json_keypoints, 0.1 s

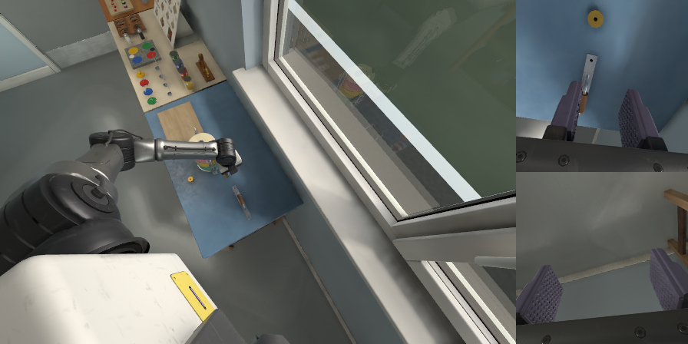R -288 -111 166, 0 0 -100, 42 91 0, 94. L 345 364 169, 0 1 -100, 98 -22 0, 42. Base. Head 46 69. Camera 199 40 1002, 25 26 -93, 72 -69 0
{"right": {"points": [-287.9, -110.4, 286.1, -311.8, -162.4, 166.2, -263.5, -59.1, 166.0]}, "left": {"points": [344.8, 363.4, 289.3, 374.9, 357.4, 169.3, 314.8, 370.8, 169.3]}, "base": [0.0, 0.0, 0.000], "head": [0.809, 1.201]}

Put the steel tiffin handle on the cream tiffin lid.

{"right": {"points": [-287.8, -110.4, 286.0, -311.7, -162.4, 166.1, -263.5, -59.1, 165.9]}, "left": {"points": [328.2, 343.5, 245.0, 354.1, 337.1, 125.0, 302.5, 351.3, 125.0]}}
